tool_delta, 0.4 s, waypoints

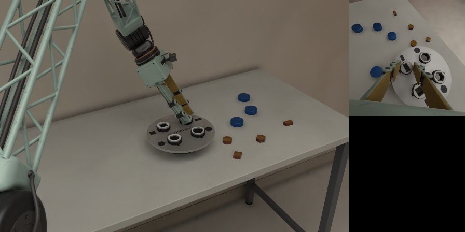R 10 693 1181, 49 87 -10, -20 0 -98, 48. Base. Camera 787, -2 51 86, 100 4 0

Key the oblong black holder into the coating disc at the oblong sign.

R498500503500500501514 B500500500
